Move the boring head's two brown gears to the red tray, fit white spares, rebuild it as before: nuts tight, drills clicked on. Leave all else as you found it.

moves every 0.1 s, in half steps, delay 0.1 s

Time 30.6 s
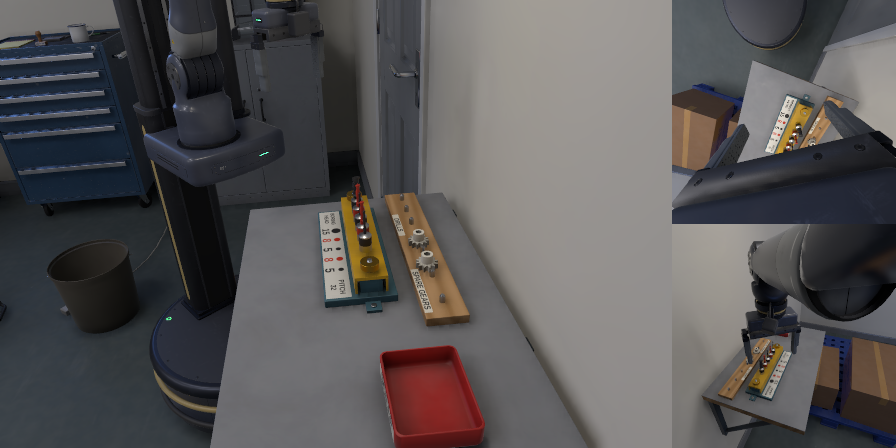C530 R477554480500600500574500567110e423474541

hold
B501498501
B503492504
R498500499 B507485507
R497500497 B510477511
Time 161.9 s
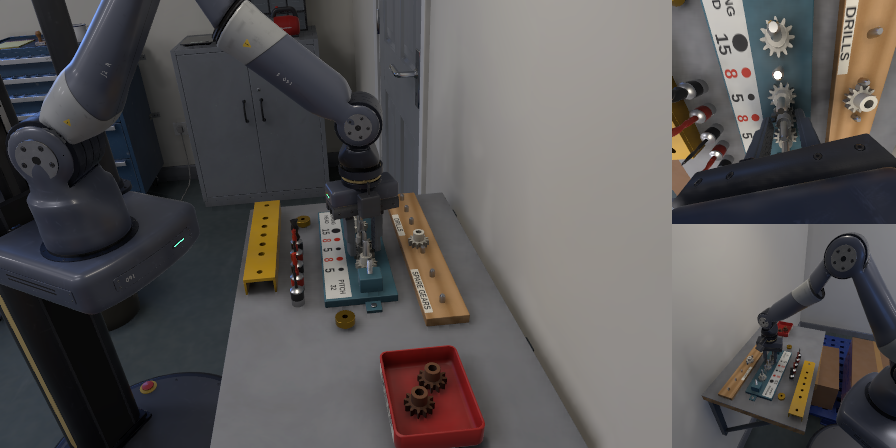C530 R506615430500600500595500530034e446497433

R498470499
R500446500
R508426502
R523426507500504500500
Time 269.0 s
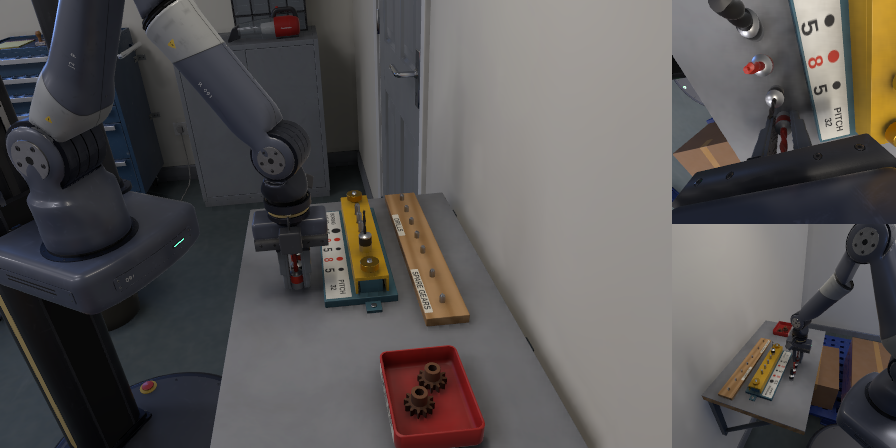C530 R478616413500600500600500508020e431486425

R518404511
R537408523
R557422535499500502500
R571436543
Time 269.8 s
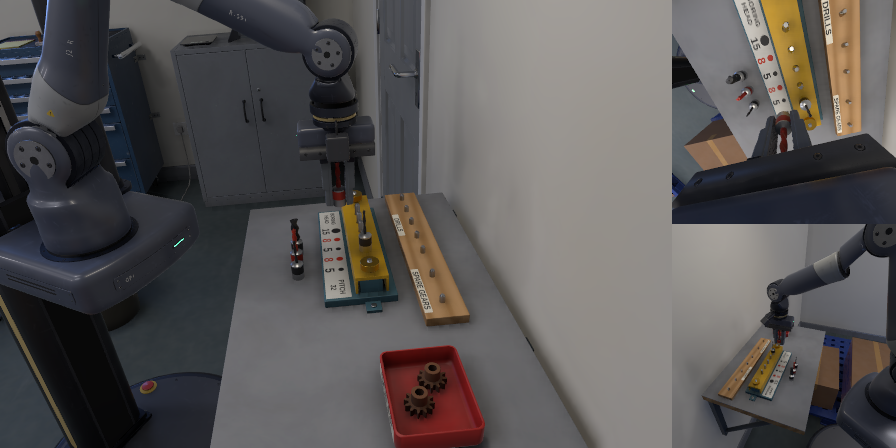C530 R501588427499600500600501508020e432485433

R523566515
R507564504
R498546499
R496520499
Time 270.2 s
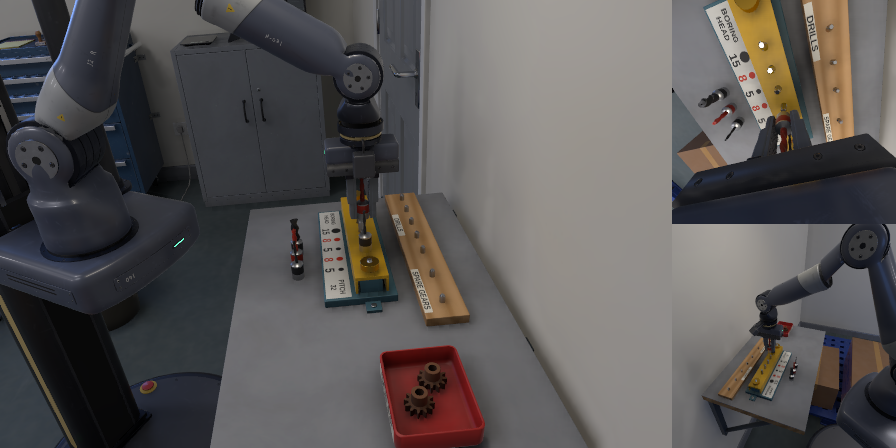C530 R506601430499600500600501508020e440491434

hold
hold
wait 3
R497498497
hold
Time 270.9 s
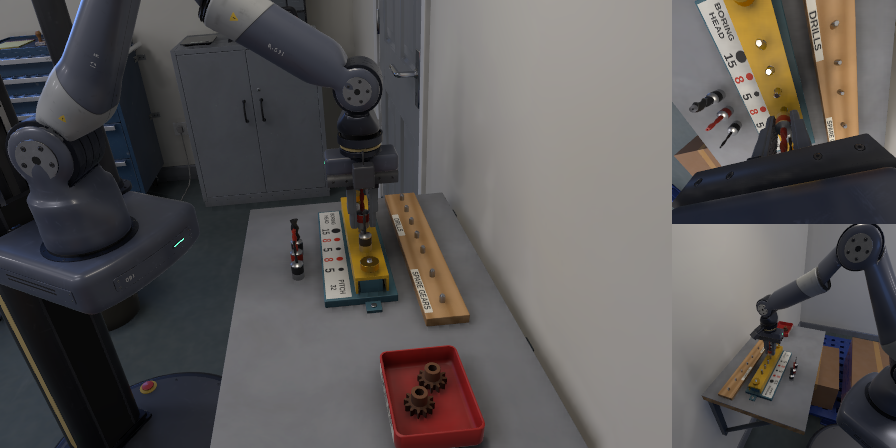C530 R506602430500600500600500508020e440491434

hold
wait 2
R498500499
R498504499
R498508499
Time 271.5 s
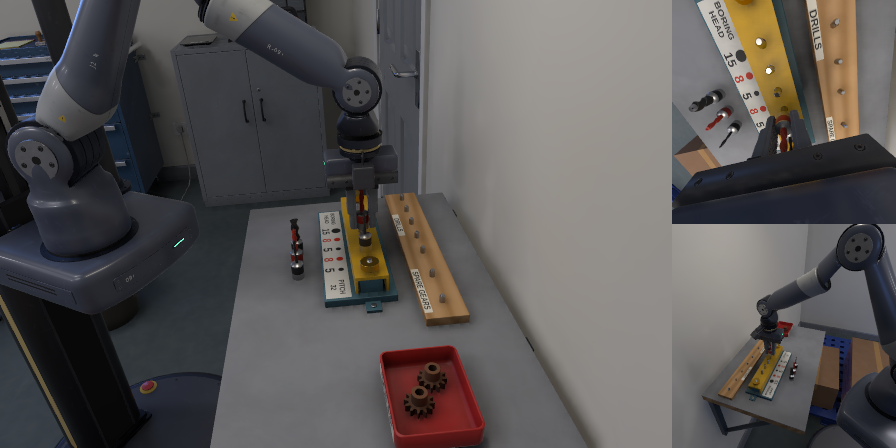C530 R506603429500600500600500508020e440491434

R498508499
R498508499
R496508499
R496508499
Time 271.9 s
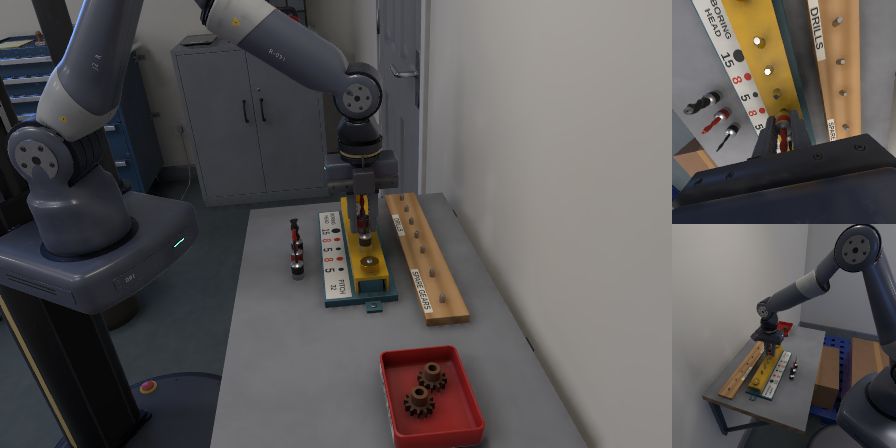C530 R506605429500600500600500508020e441492434

R498508499
R498510499
R498510499
R498508499
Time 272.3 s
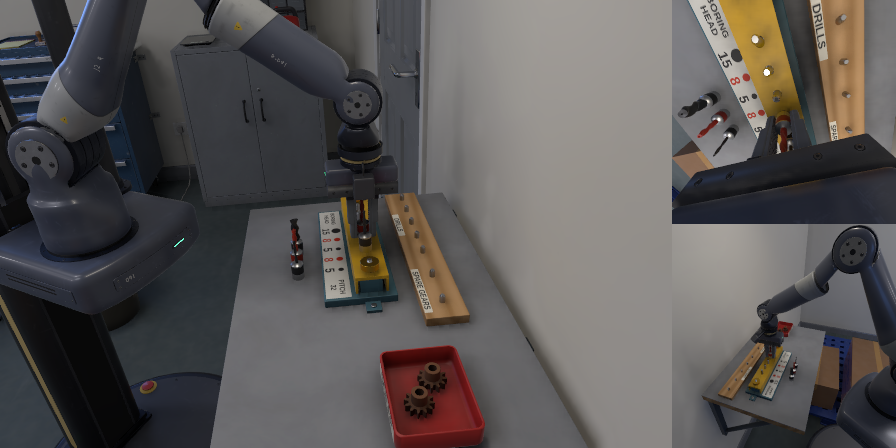C530 R506607429500600500600500508020e442493433

R498506499
hold
hold
R496506499
R496514499
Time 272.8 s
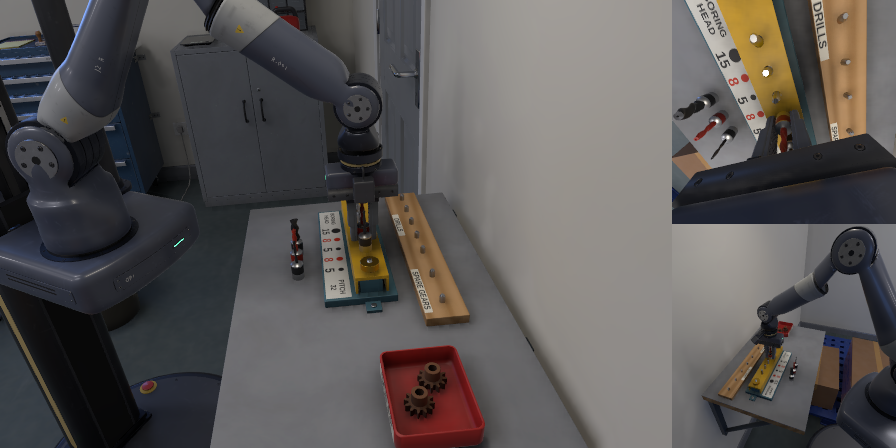C530 R506608430500600500600500508020e443494433

R496520499
R496524499
hold
R496522499
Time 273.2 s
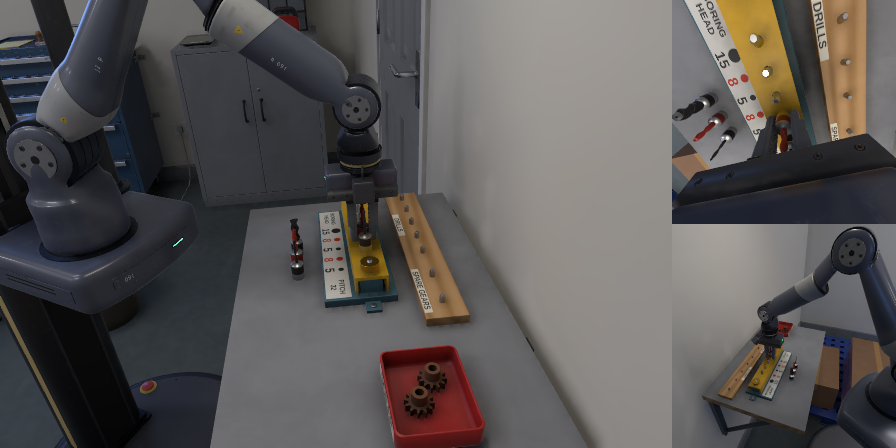C530 R506608430501600500600499508020e443494433

R496510499
R496498499
R496496499
hold
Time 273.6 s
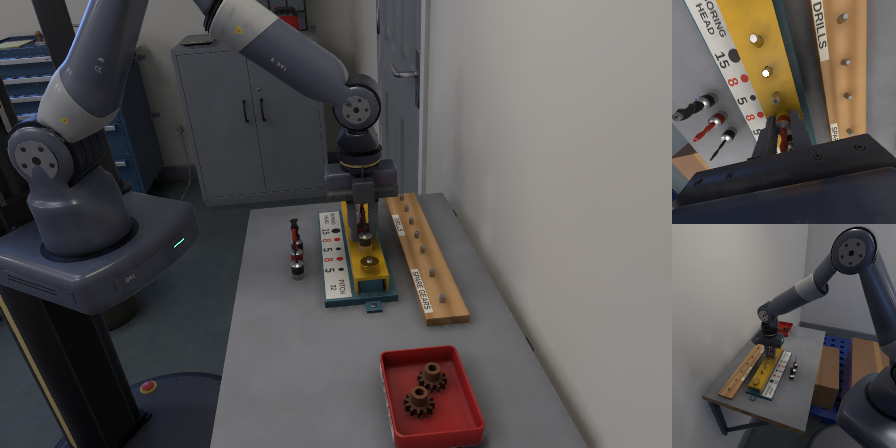C530 R506608430500600500600499508020e443494433

hold
R496496499500500500517
hold
hold
hold
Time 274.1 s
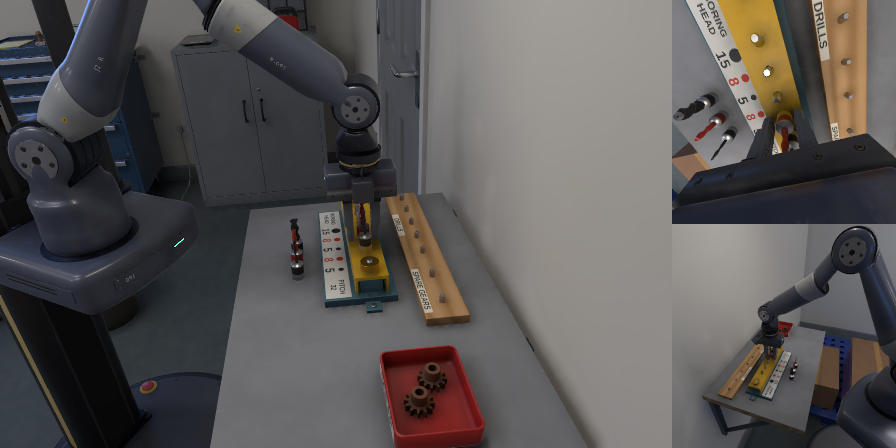C530 R505608429501600500600499508037e442493433

hold
hold
R498484499
R498456499
R498426499
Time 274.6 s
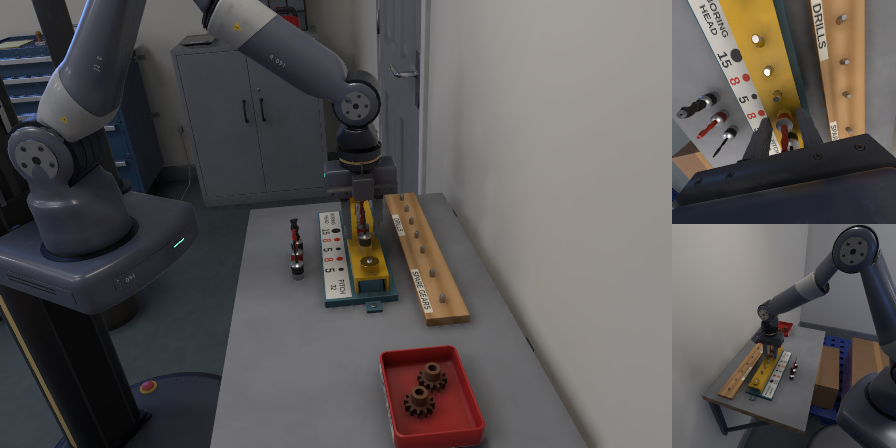C530 R506604430500600500600500508037e440492434

R498404499
R487408496
R472426490
R446468485
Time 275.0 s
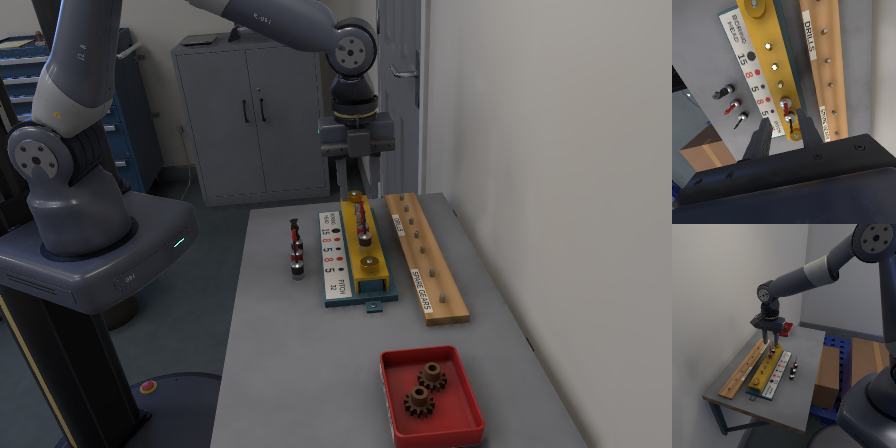C530 R503586429501600500600499508037e430484434

R425512479
R413544475
R410560474
R423558478
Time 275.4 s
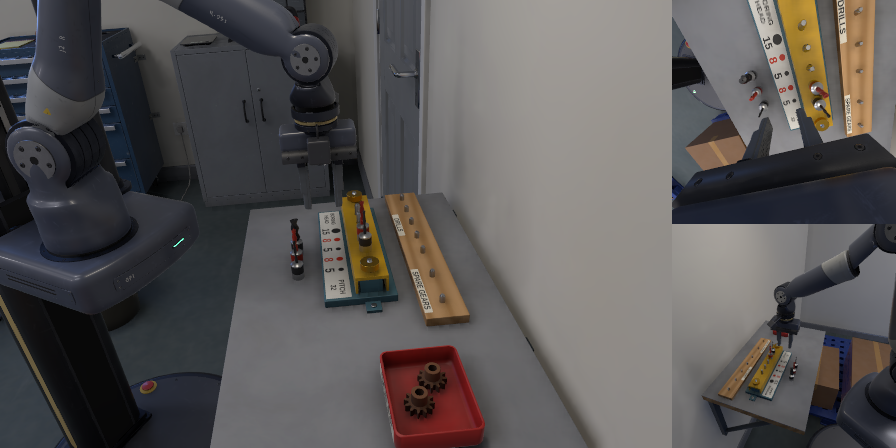C530 R486593424501600500600499508037e421480432

R440550483
R463534490
R485514496
hold
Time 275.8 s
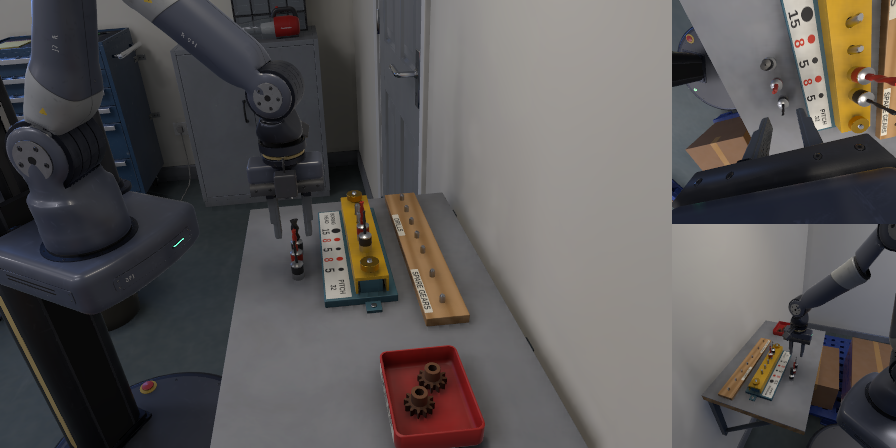C530 R477601421501600500600499508037e421480431

R500500500
hold
R498510499
R498528499
R498552499
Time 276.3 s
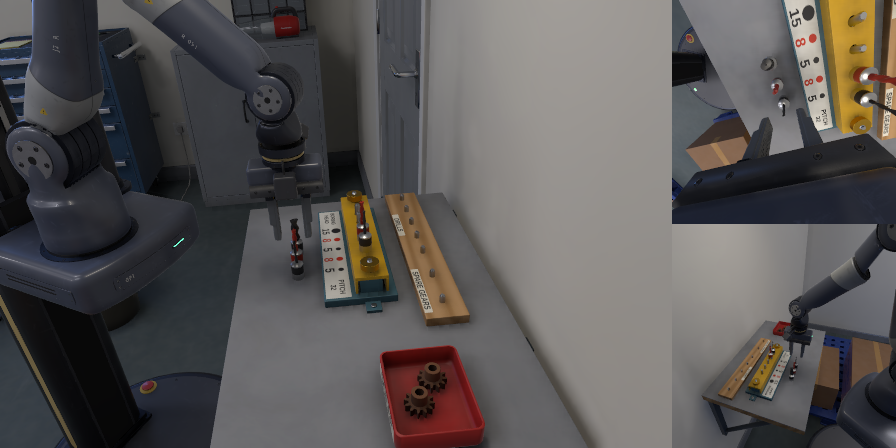C530 R477602421501600500600499508037e423481431

R500572500
R498574499
R498560499
R498536499
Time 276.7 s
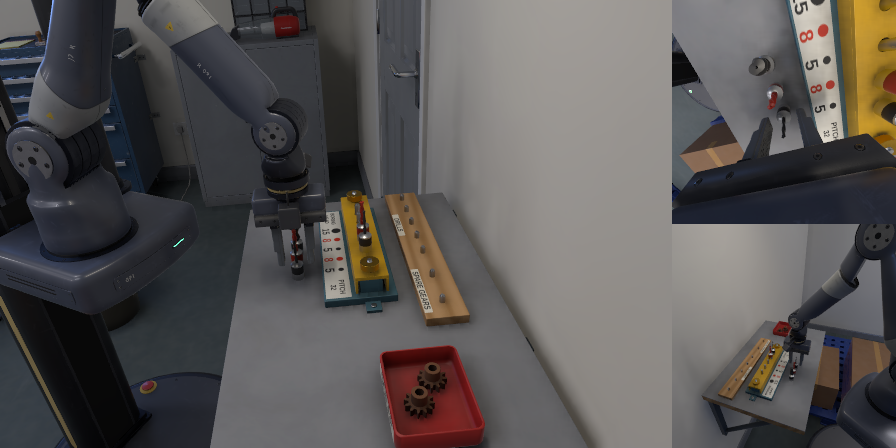C530 R477617421500600500600500508037e434488429

R498518499
hold
hold
R498498499500500500463
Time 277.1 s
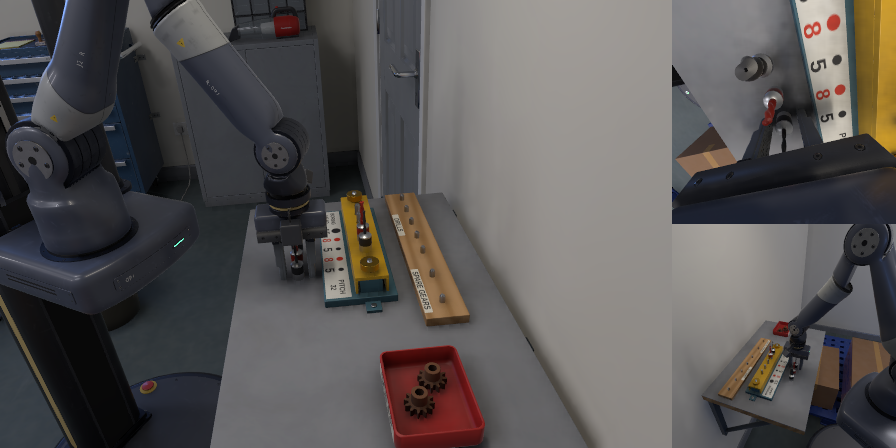C530 R477621421500600500600500508037e436489428

hold
hold
hold
hold
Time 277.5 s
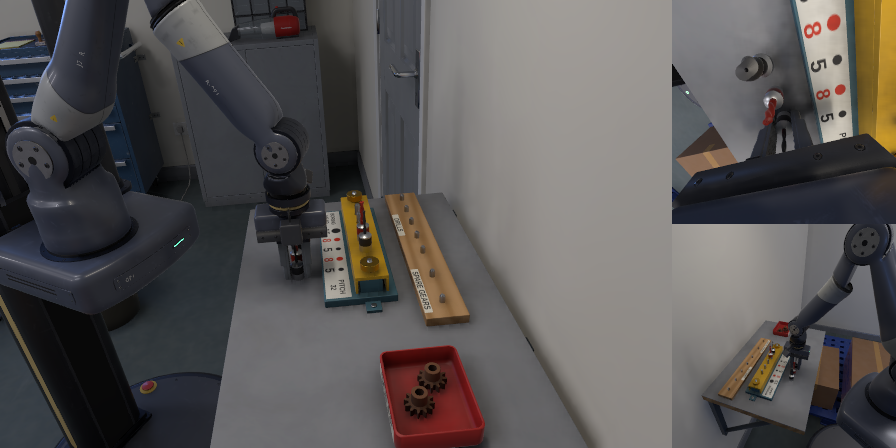C530 R477621421500600500600500508020e436489428

hold
R498496499
R498478499
R500452500
R504424501
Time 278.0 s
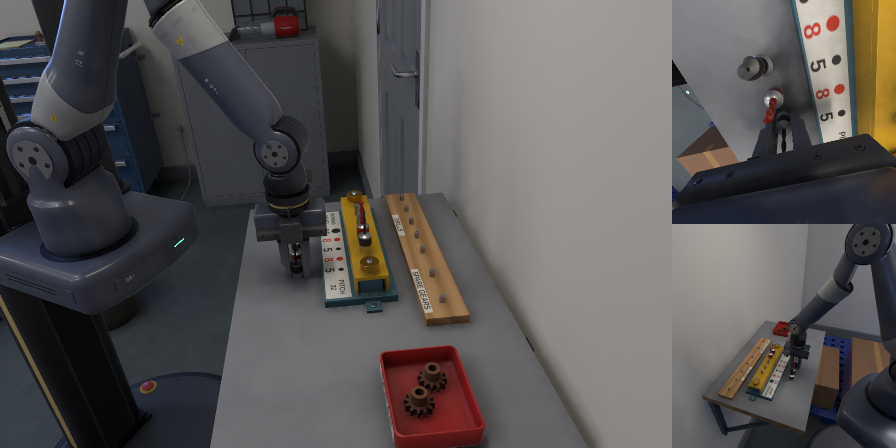C530 R477618422500600500600500508020e432486429

R509406505
R527406516
R548414528
R566428538
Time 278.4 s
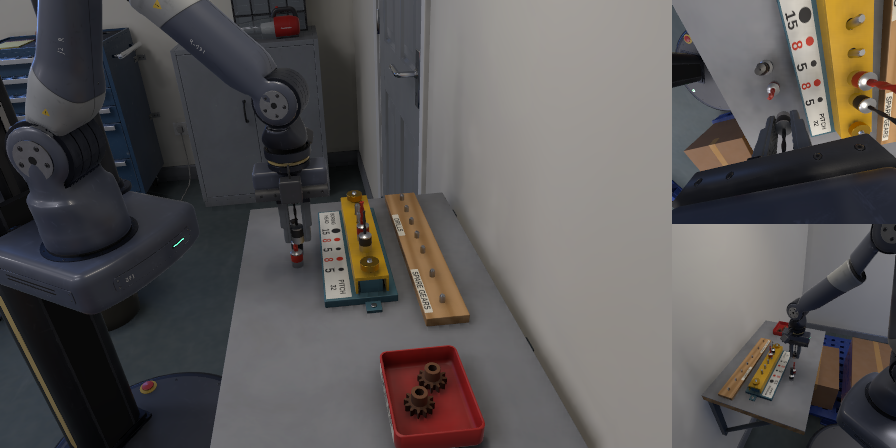C530 R482598424500600500600500508020e422480433

R575444542
R580464546
R577486545
R557524533
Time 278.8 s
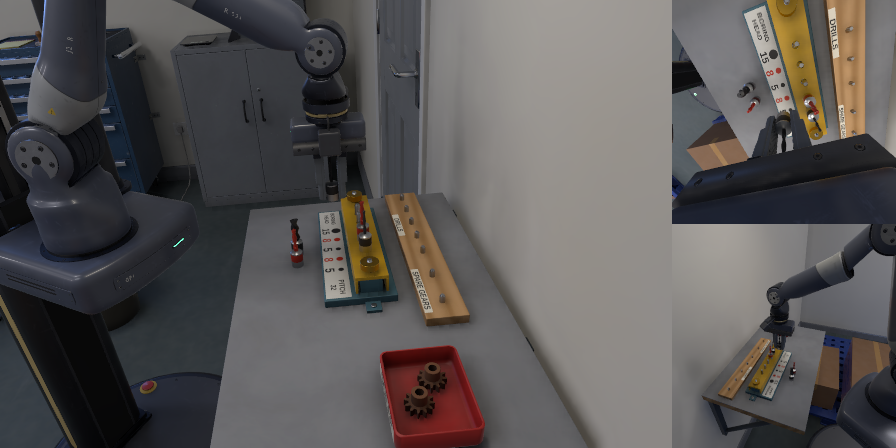C530 R498588434500600500600500508020e429484436

R534558520
R514568508
R502558501
R496532499
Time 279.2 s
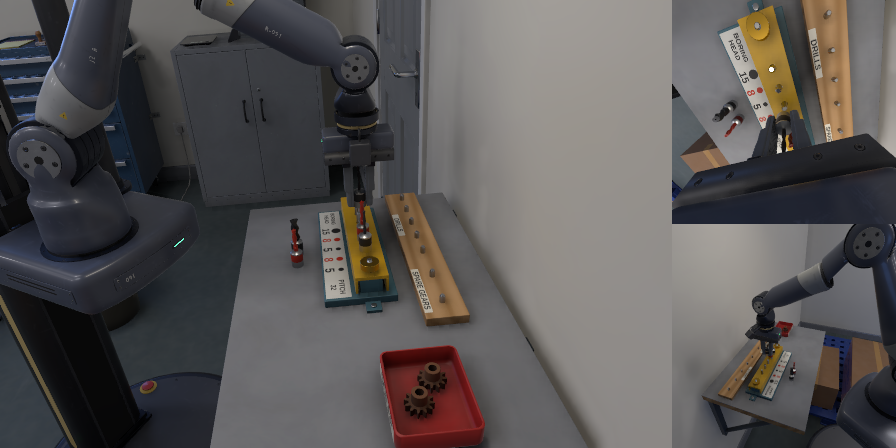C530 R505599438500600500600500508020e439490437

R496510499
hold
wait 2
R499500498
R497504497
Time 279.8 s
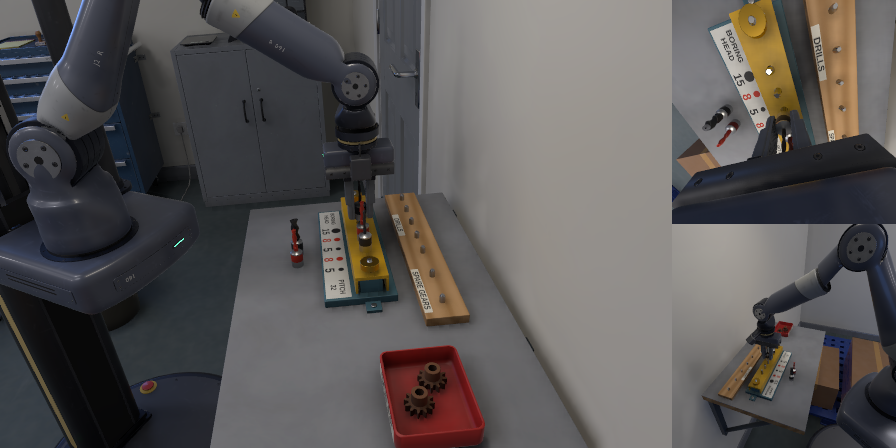C530 R505602438500600500600500508020e439491437

R496506499
R498508499
R498510499
R498510499
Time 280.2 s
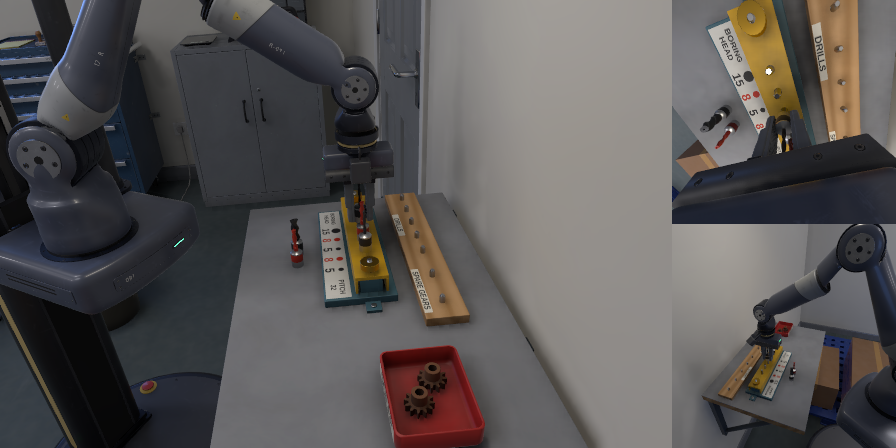C530 R505604438500600500600500508020e440492437

R498508499
R498508499
R498508499
R498508499
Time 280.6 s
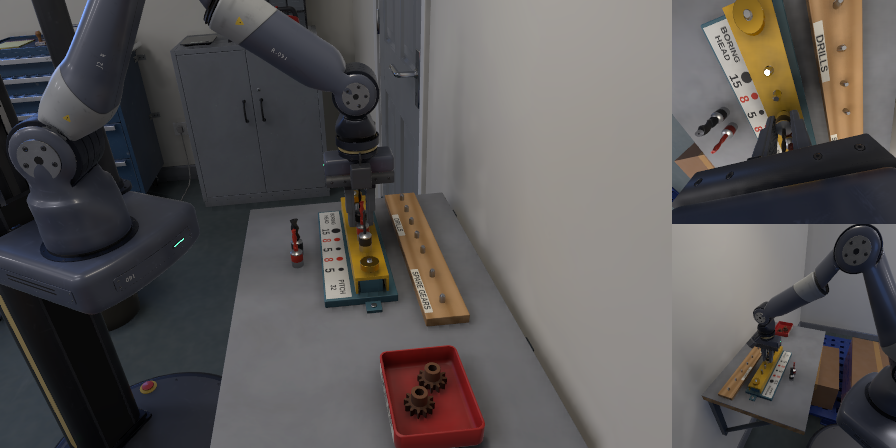C530 R505607438500600500600500508020e442492437

R496508499
R497506497
R499502498
hold
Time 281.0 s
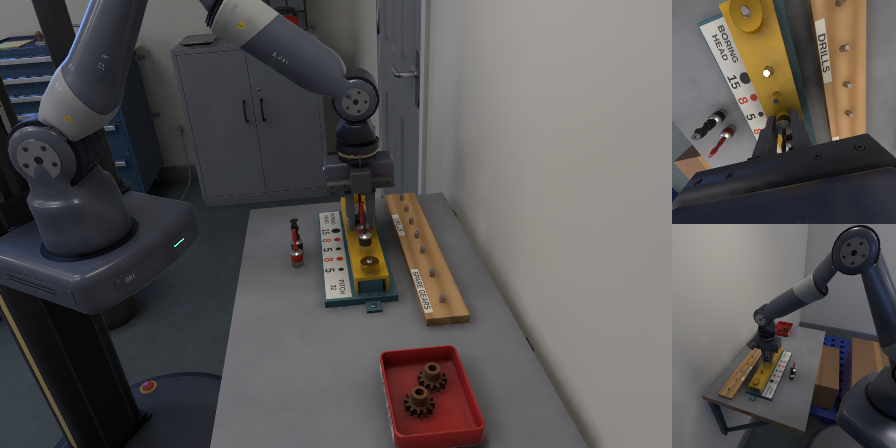C530 R505608438500600500600500508020e442493437

hold
R498508499
R498514499
R498520499
R496526499
hold
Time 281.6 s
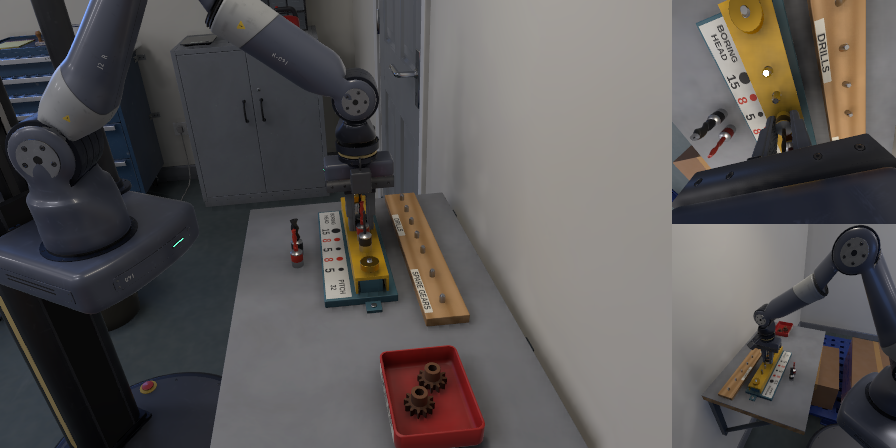C530 R505608438501600500600499508020e443493437

R497522497
R497510497
R497500497
R496496499
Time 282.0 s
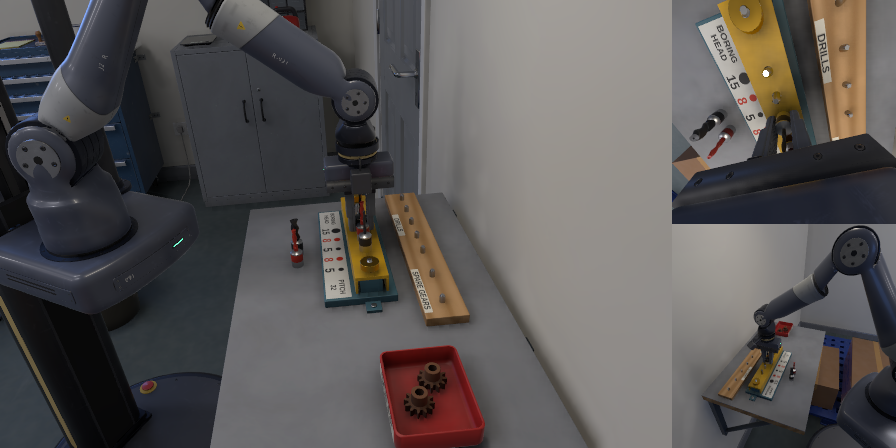C530 R505608438501600500600499508020e442493437

hold
hold
R497496497499500502517
hold
hold
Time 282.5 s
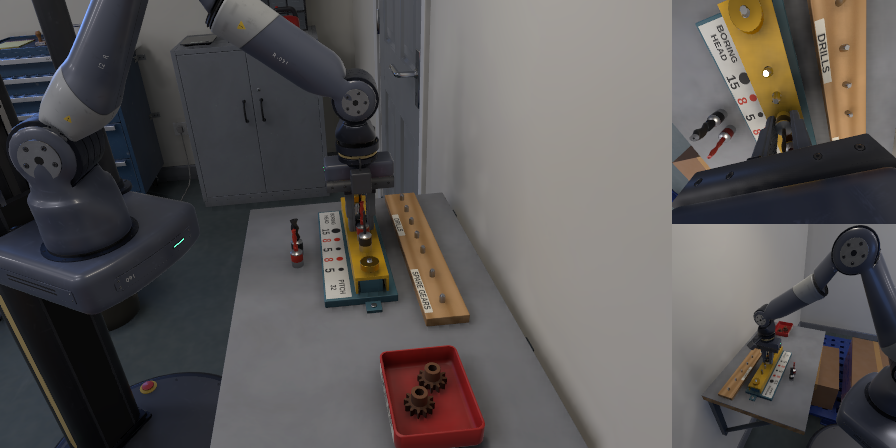C530 R505608437500600500600500508029e442493437

hold
R498484499
R498458499
R498428499
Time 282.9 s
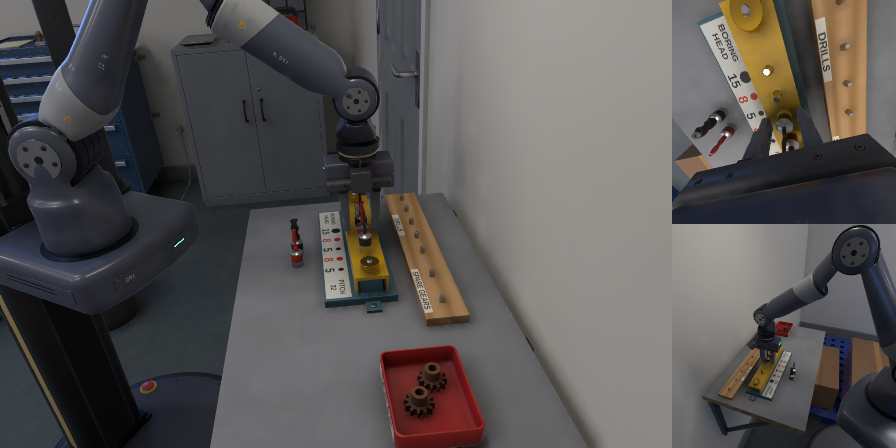C530 R505606437500600500600500508037e440491437

R498404499
R488404497
R471428494
R446466487
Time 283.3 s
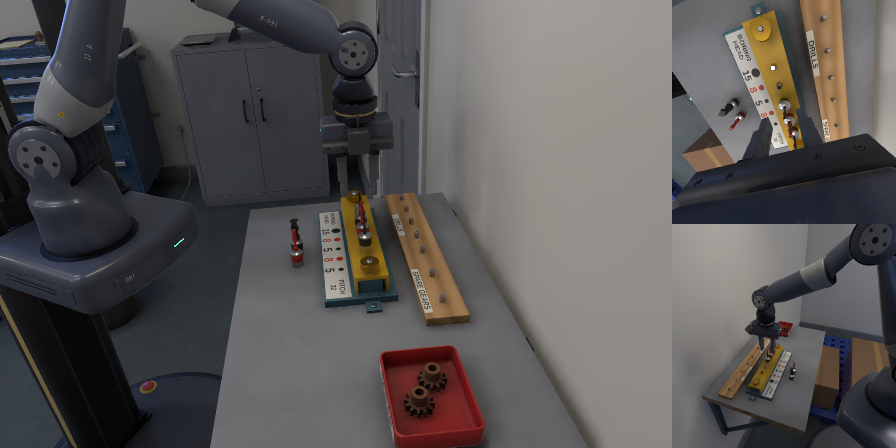C530 R503587437500600500600500508037e429484437

R424514482
R412544479
R410558479
R423558480
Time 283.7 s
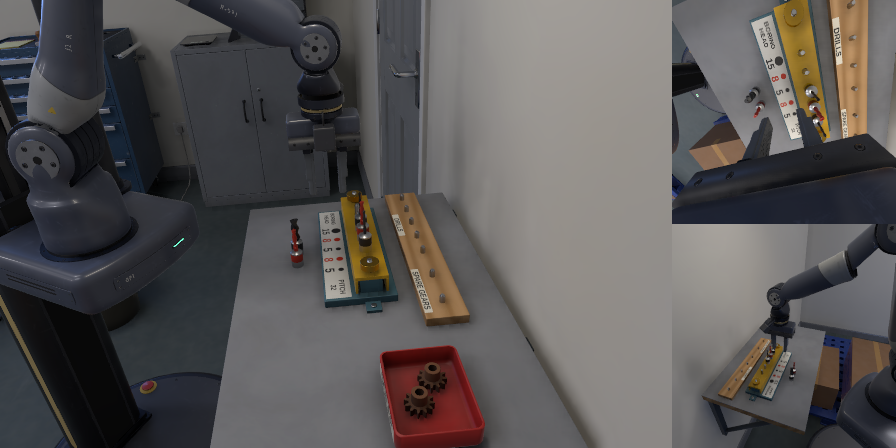C530 R487591433500600500600500508037e421480436

R442550485
R463534491
R485514496
R496504499
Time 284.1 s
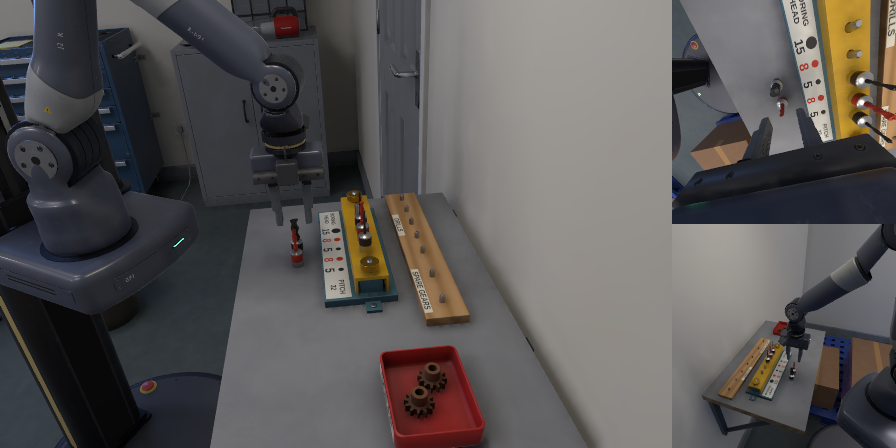C530 R476601431500600500600500508037e420479435

hold
hold
hold
R498518499
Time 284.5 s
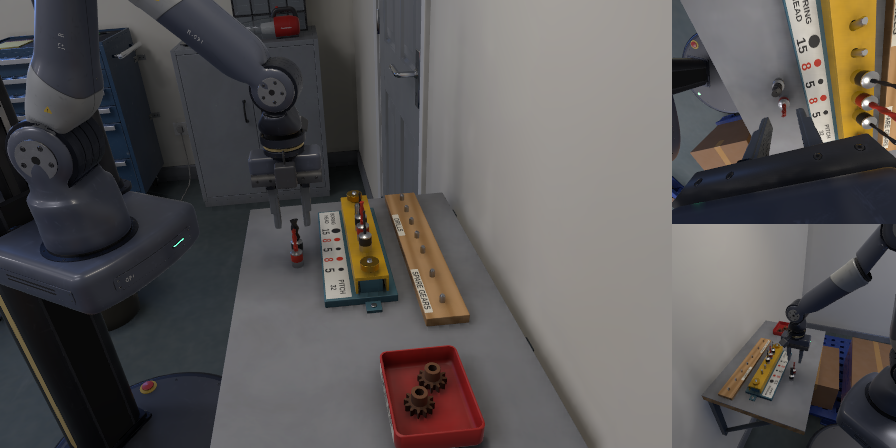C530 R476601431500600500600500508037e420479435

R498542499
R498564499
R499574498
R499568498
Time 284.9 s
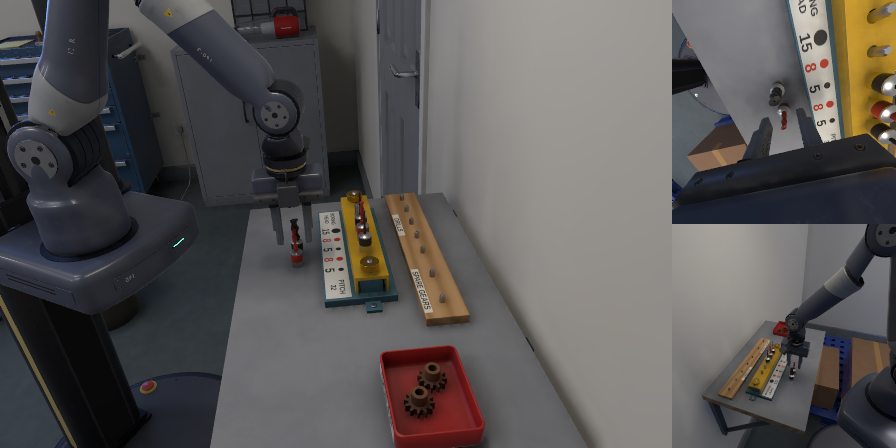C530 R476614431500600500600500508037e430485434

R498548499
R498526499
R498510499
hold
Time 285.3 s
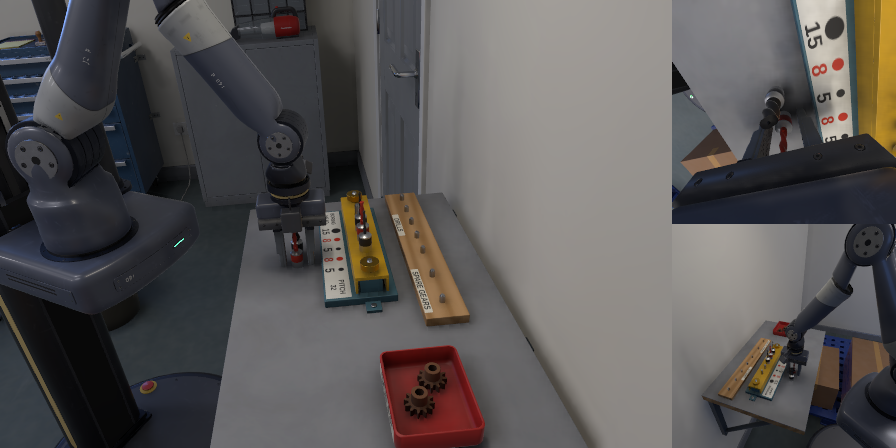C530 R477621431500600500600500508037e436488434

hold
R498498499500500500463
hold
hold
hold
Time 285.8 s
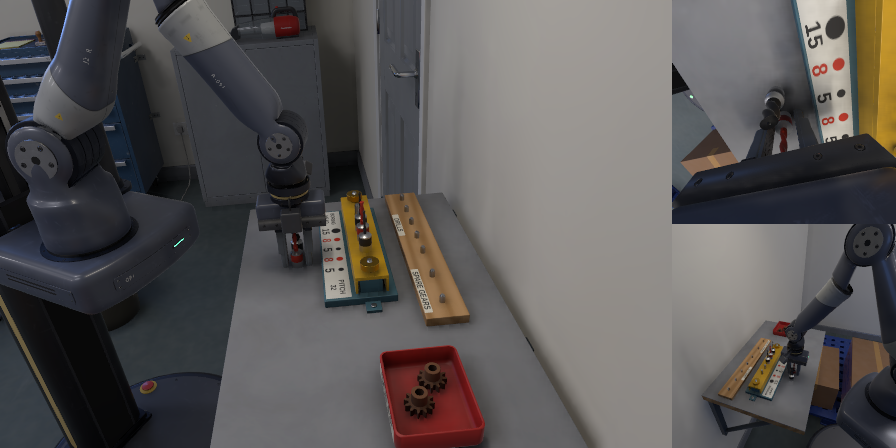C530 R476621431500600500600500508021e436488434

hold
hold
R498496499
R498480499
R500458500
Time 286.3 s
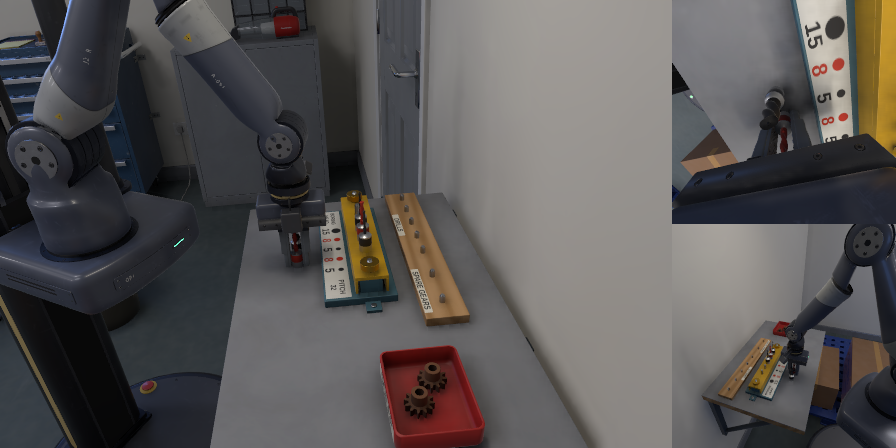C530 R476620431500600500600500508020e435487434

R504432501
R513414506
R529414516
R547424526
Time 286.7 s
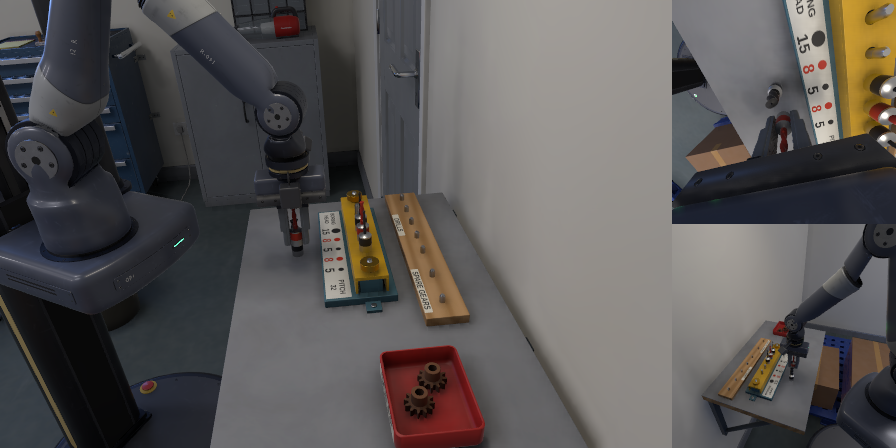C530 R479605432500600500600500508020e424481435

R563436533
R573448537
R576464538
R576480540
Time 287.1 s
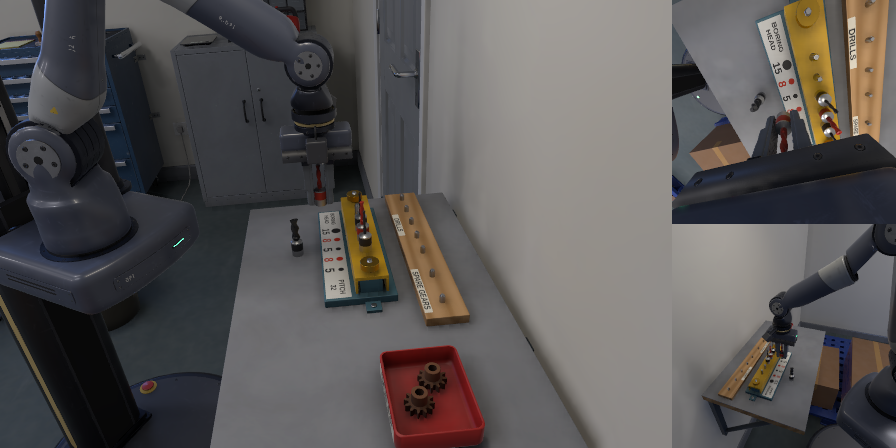C530 R493592439500600500600500508020e427483439

R558514531
R538546519
R518556509
R503548503
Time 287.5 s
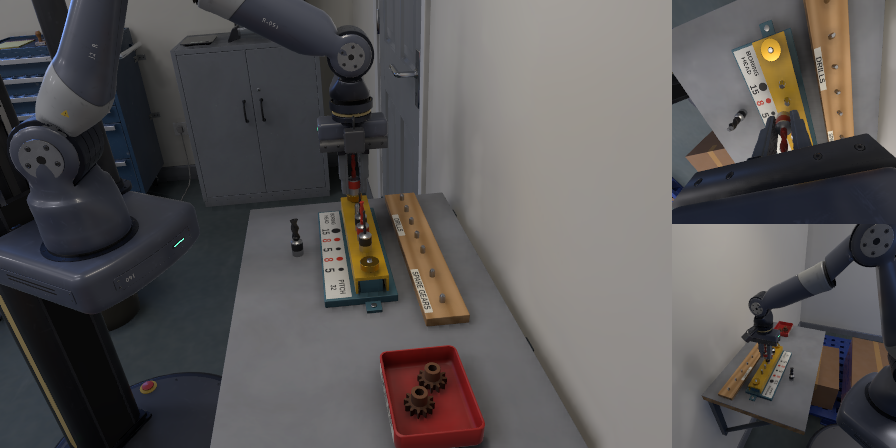C530 R504597446499600500600501508020e438489441

R496526499
R497508497
hold
hold
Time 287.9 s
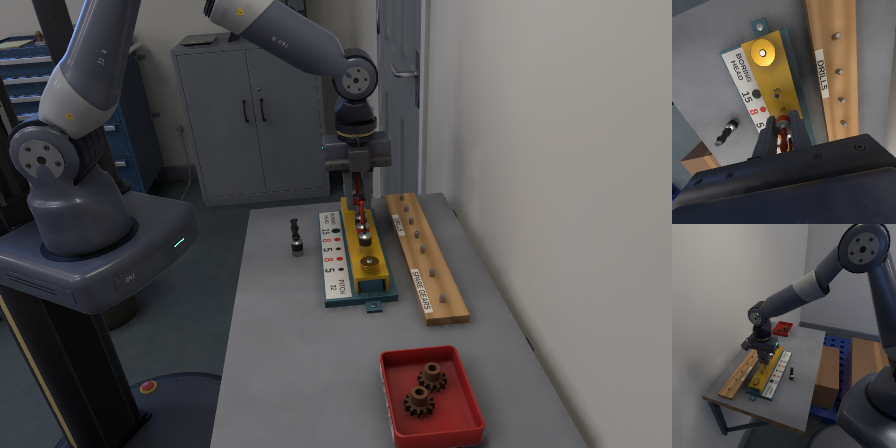C530 R505602446500600500600500508020e439491441

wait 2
R497502497
R497506497
R498508499
R498508499
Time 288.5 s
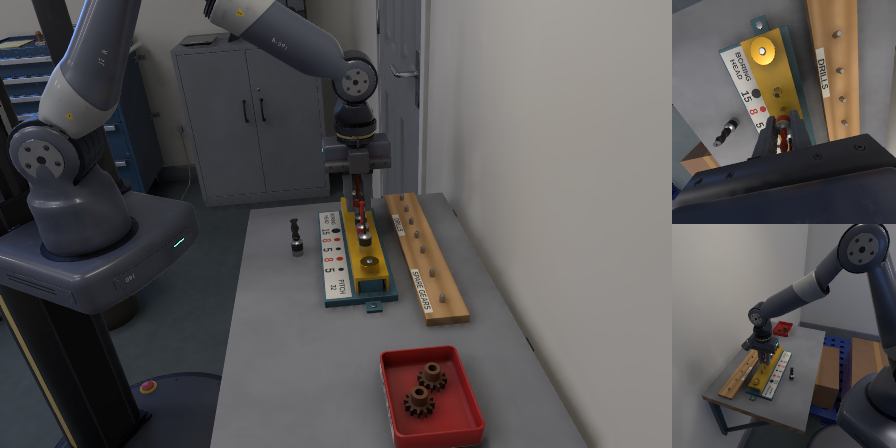C530 R504603445500600500600500508020e440491441

R498508499
R498508499
R498508499
R498508499
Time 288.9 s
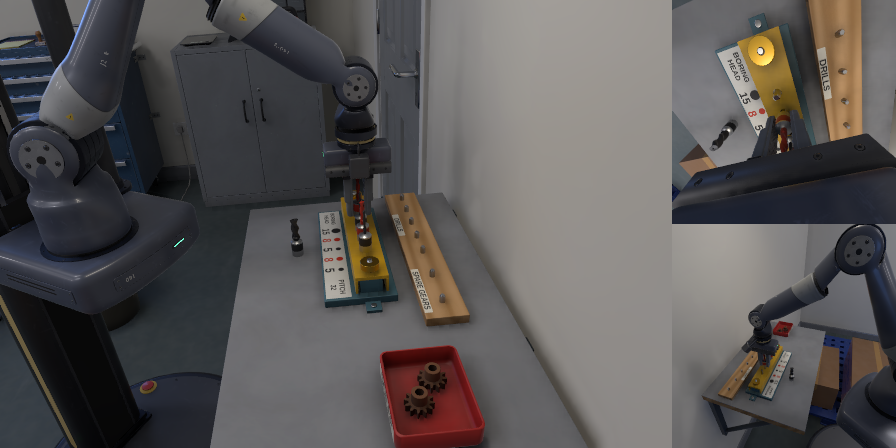C530 R505606446500600500600500508020e441492441

R498508499
R496508499
R496508499
R499504498
